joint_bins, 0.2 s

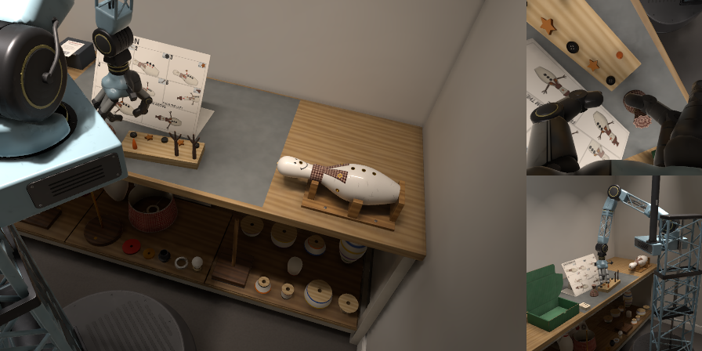R joints -41 60 15 116 -68 14 -59, 378 438 117, 0 0 -100, -100 9 0, 33, tips 0 -30 158, 30 125 157, 0 27 160, -30 125 157. Torso joints 741. Base. Camera 23 -619 961, 48 51 -71, 79 -61 10

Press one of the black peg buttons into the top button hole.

133 128 129 128 126 128 121 56 128 128 128 128 128 128 128 128 128 128 128 128 128 128 128 128
